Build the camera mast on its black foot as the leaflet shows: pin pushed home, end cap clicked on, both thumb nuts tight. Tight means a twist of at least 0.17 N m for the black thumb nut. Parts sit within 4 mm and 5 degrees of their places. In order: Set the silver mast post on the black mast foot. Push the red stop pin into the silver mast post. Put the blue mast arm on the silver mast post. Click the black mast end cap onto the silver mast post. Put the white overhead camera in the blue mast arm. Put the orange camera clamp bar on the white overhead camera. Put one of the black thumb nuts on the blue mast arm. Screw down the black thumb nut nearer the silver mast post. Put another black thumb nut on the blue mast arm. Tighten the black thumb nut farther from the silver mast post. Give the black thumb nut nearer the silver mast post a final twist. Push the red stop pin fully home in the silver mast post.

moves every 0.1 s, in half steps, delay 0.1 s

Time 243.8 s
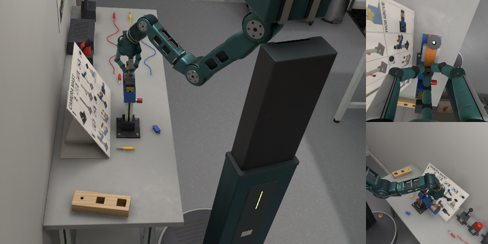C543 R475785624502600497596497473017t500485651i516509652m485508652e542749585

R500500500500506500500i501500500m499500500
R500500500500506500500t500499500i501501500m499501500
R502500500500506500500t500499499i501501499m499501499
R502500500500504500500t500498499i502501499m498501499
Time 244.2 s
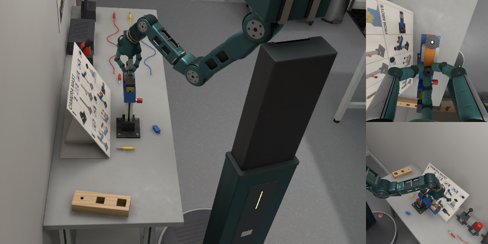C543 R475784624502600497595497469022t500483652i518510653m483510653e542749585

Rt500495500i503502500m496502500
Rt500493501
Rt500495501i502501500
Rt500498501
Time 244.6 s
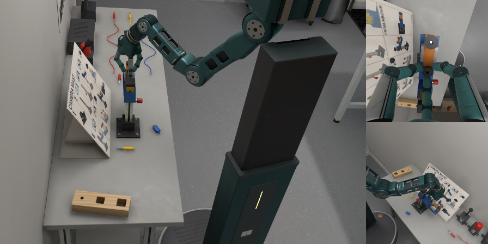C543 R475784624502600497595497468030t500477652i521512653m480512652e542749585

R500500500500496500500
R500500500500466500500
R500500500498434502500
R500500502498416502500
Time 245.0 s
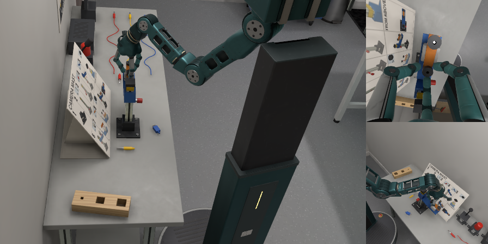C543 R475785624502600497597497477031t500476652i521512652m479512652e542749586

R500500502498418504500
R500498500498448504500
hold
R500498500500498500500
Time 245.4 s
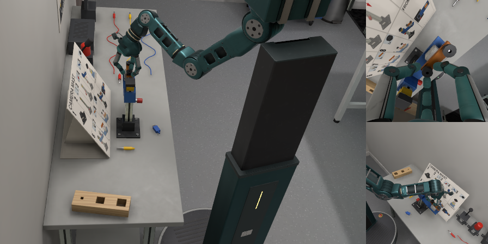C543 R475784624502600497596499529031t500476652i521512652m479512652e541746591

R500500500
Rt500503500i498499500m502499500
R500500500500502500500t500505500i496498500m504498500
R500500500500504500500t500505500
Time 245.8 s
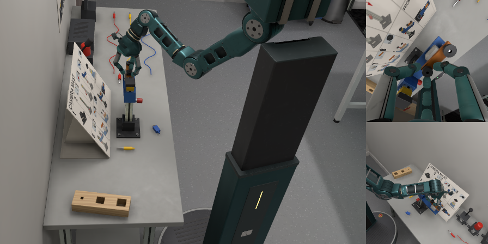C543 R475784624502600497596499529030t500477652i521512652m480512652e540746591

R500500500500504500500t500505500i496498500m504498500
R500500500500506500500t500505500i496498500m504497500
R500500500500506500500t500505500i496498500m501500500
R500500500500504500500t500504498i495497497m506497497
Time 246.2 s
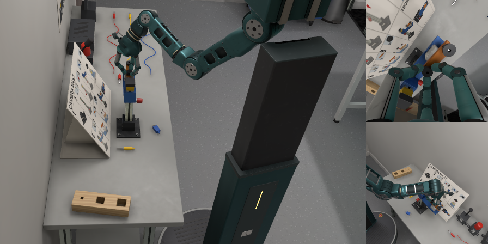C543 R475784624502600497597499525021t500483653i517510653m483510653e541746591

R500500500500504500500t500513493i483490490m518490490
R500500500500510498500t500517490i478487486m523487485
R500500500500532498500i479488487m522487486
R500500498502554498500t500518490i477487485m525486484
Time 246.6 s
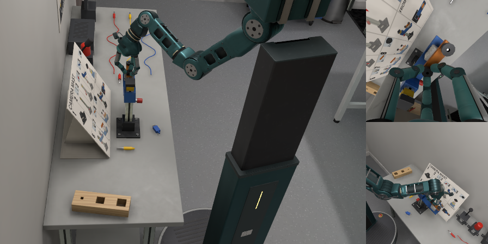C543 R475785624502600497598498519018t500485652i515509652m484509652e541746590

R500498498502568498500t500520489i475486483m527484482
R500498498502566498500t500522487i472484480m530483479
R500500500502542500500
hold
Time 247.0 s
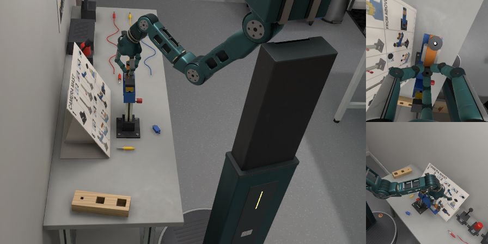C543 R476784624502600497597497476017t500484652i515509651m484509652e542749586

R498500502500504500500i473485481m528484480
hold
hold
R500498500500504500500t500518490i479488487m521487486
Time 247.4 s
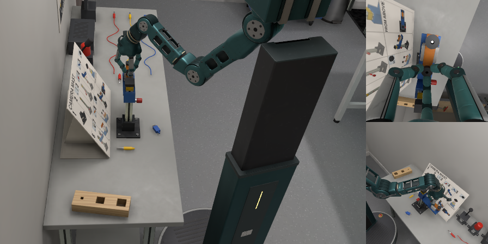C543 R475785624502600497596497473017t500483652i515509651m485508652e542749586

R500498500500506500500t500506497i492496496m508495496
R500500502500506500500t500499500i501500500m499500500
R500500502500506500500t500499500
R500500500500506498500t500499500i501501500m499501500
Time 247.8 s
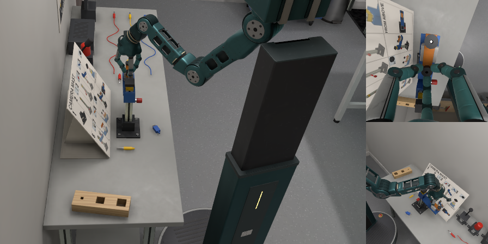C543 R475784624502600497595498470021t500481652i516509652m484509652e542749585

R500500500t500498500i502501500m499501500
R500500500500502500500t500496500i504502500m496502500
Rt500495500i504503500m496502500
R502500500500502500500t500497500
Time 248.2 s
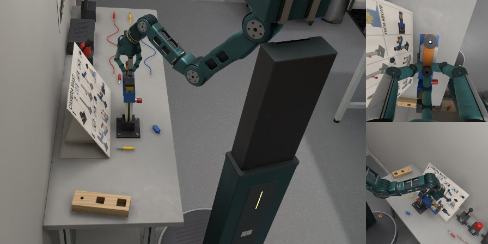C543 R475784624502600497595497468027t500478653i519511652m481511652e542749585

hold
R500500500
R500500500500494500500
R500500500500464502500
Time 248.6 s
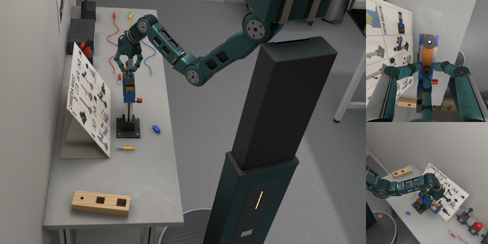C543 R475784624502600497594497467032t500476653i521512652m479512652e542749585

R500500500500434502500
R500500502498418502500
R500500502498420502500
R500500500498448502500
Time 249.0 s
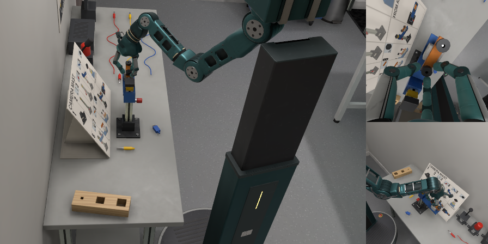C543 R475784624503600497599498513032t500476653i521512652m479512652e541747589

R500500500498480502500
hold
R500498500500500500500
Rt500503500i499499501m502499500
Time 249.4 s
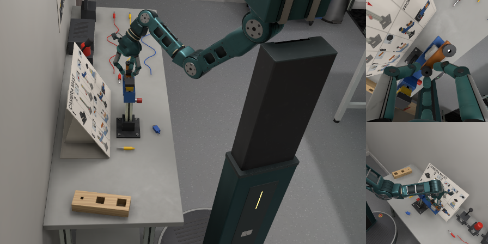C543 R475784624502600497596499529032t500476653i521512652m479512652e540745591

R500500500500502500500t500505500i497498501m504497500
R500502500500504500500t500505500i496498500
R500502498500506500500t500505500i495497500m504497500
R500500498t500501500i495497500m505497500
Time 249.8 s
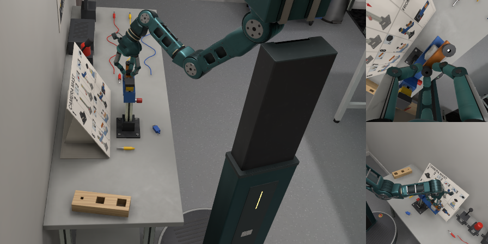C543 R475785624502600497596499527024t500480653i519511653m482510653e540746591

R500498500500504500500i495497500
R500498500500506500500t500505498i494497497m506497497
R500500500500506500500t500515493i483490489m517490489
R500500500500508500500t500523488i473485481m527484481
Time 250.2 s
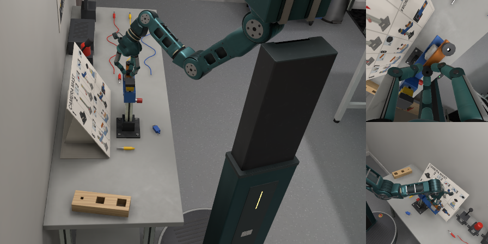C543 R475784624502600497597499524020t500482653i516509653m484509653e541746591

R500500500502530498500t500524486i471483478m529483478
R500498500502556498500
R502498500502568498500t500522487
R500498500502564498500i473485481
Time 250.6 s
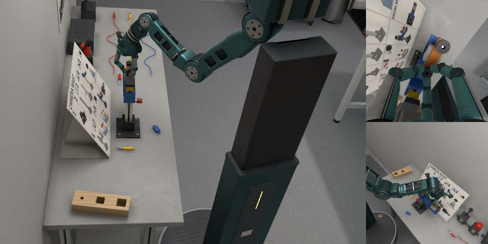C543 R475785624502600497600498497017t500485651i514508651m484509652e542748588

R498500500502542500500t500521488i474486482
hold
R498498498500506500500
Ri474487482
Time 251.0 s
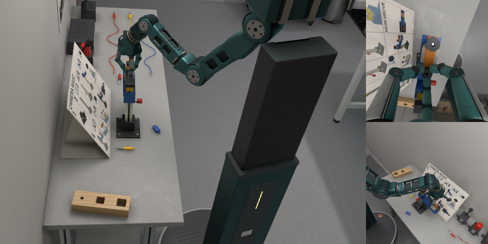C543 R476785624502600497596498473017t500485651i513508651m483510653e542749586

Ri474487482
Rt500516492i480490488m525486485
R498500500t500505498i493496497m509495496
R498500500500506500500t500499500i501500500m499500500
Rt500499500
R500500498502506500500t500498500i501501500m499500500
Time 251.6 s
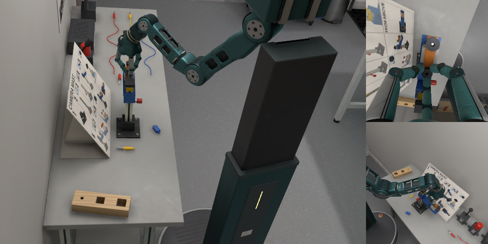C543 R475784625502600497596497472019t500484651i514508652m482511653e542749586

R500500498502506500500t500498499i501501499m499501499
R500500498500506498500t500495500i503502499m497502499
Rt500495500i504502499
Rt500495501i504502500m499501500
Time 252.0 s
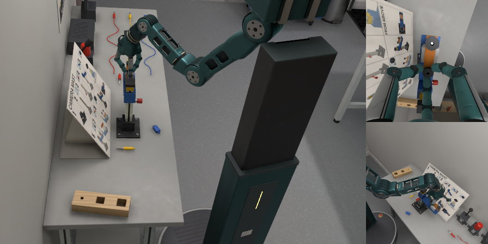C543 R475784624502600497595497468025t500481651i518510652m480512653e542749585

Rt500497501i503502501
Ri501501501
R502498502t500501501i499500501m502499500
R502484500t500504500i496498500m504497500
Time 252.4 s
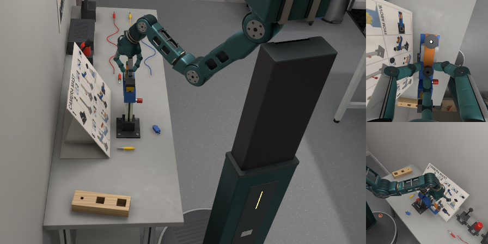C543 R475784624502600497594497467032t500476652i521512652m479512653e542749585

R500468500502498502500t500505500
R504468498505488507500t500505500i496498500m504497500
R510478497511476513500t500505500i496498500m505497500
R519486496518464518500t500505500i496498500
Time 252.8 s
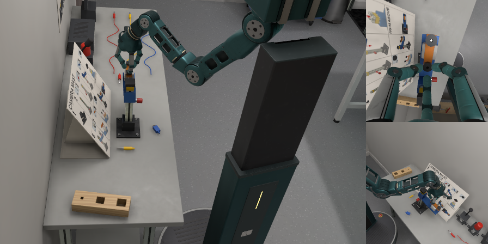C543 R476779624499600500596501473022t500482652i518510652m483510653e542749585

R525488495524454523500t500505500i496498500m505497500
R533492494525448527500t500505500i496498500m505497500
R539498494527448529500t500504500i496498500m505497500
R541506492529448527500i496498500
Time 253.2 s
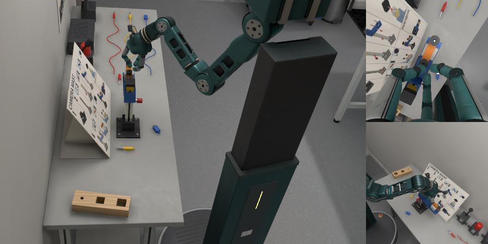C543 R481777623479597513598520508010t500488652i513508652m488507653e553755581

R541514490531448528500t500502499i498499499m503498498
R542520488533448528500t500506497i492496496m508495495
R540524486535450528500t500501499i499499499m502499499
R536528484537452528500t500503499i495497498m505497498
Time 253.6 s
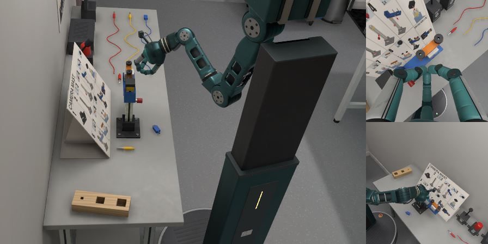C543 R489779621453586522582532548001t500492651i508505651m493504651e568761572

R532532481539454528500t500501500i498499500m502499500
R528536479543456529500t500503499i496498498m504498498
R527538475545456529500t500498501i501501501m498501501
R525540473545458529500
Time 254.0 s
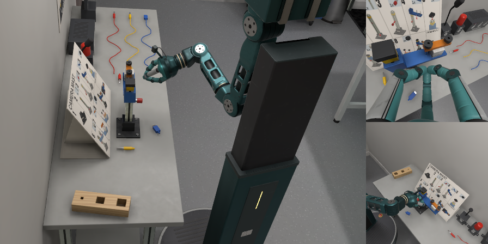C543 R494785618432569525558529577000t500491652i508505651m493504652e578763562

R521540470545460529500m498501501
R519542470547460529500
R515540469549462530500i500500501
R511538469549464530500
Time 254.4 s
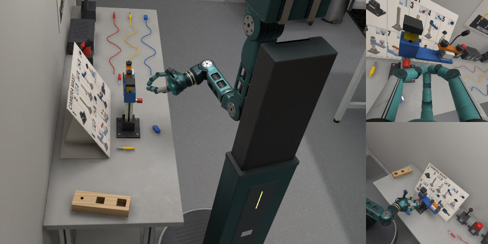C543 R499794611411540519524506597004t500489652i509505652m492505652e582763557

R509536469549464530500
R505532474547466529500
R500528478545468527500
R498520484542474523500
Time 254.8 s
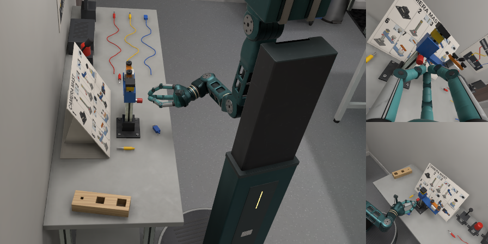C543 R501800604401515505501475597004t500489652i509505653m492505652e580763560

R495514487536478520500
R493510491527482515500
R490506495519486510500
R484502496511492505500
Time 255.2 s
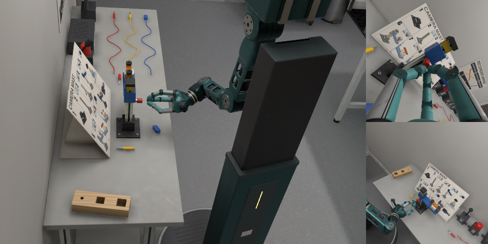C543 R500803601400501492493453588004t500489652i509505653m492505652e578763567

R482500498
R488500499
hold
hold
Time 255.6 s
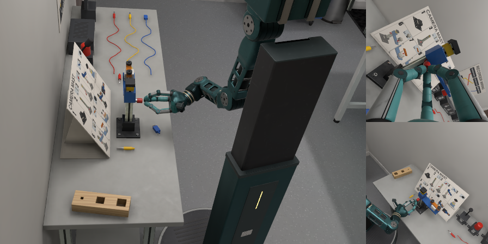C543 R497803601401500490491449586004t500489652i509505653m492505652e576763569

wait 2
R498500500
R494502501
R492502503
R490500503
